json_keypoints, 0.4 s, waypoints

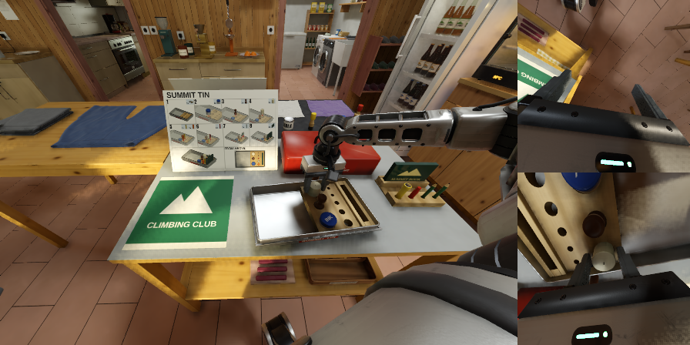R 386 -357 50, 0 0 -100, 29 96 0, 46. L 320 340 188, 0 0 -100, 0 100 0, 110. Base. Head -24 43. Camera 116 -34 470, 67 -30 -68, -41 -91 0
{"right": {"points": [385.4, -357.0, 169.6, 376.2, -389.0, 49.6, 395.2, -325.3, 49.6]}, "left": {"points": [320.1, 339.7, 307.8, 320.0, 404.7, 187.8, 320.2, 274.7, 187.8]}, "base": [0.0, 0.0, 0.000], "head": [-0.424, 0.750]}

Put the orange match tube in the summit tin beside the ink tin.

{"right": {"points": [393.6, -364.3, 215.6, 384.3, -396.4, 95.6, 403.4, -332.8, 95.5]}}
